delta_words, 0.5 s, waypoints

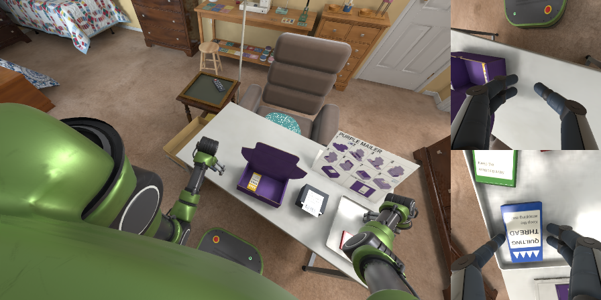R 745 888 126, 0 100 0, -82 0 58, 67, tips 0 -43 145, 12 41 147, -12 41 147. L -42 801 381, 39 91 -14, -80 41 45, 26, tips 0 22 146, 12 -21 147, -12 -21 146. Base. Camera 1628, 0 84 54, 100 0 0

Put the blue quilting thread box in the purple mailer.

R down 1 tipaway 0 close 10t500505500i500495500m500495500 L right 0 close 1t500500500i500500500m500500500 B500500500
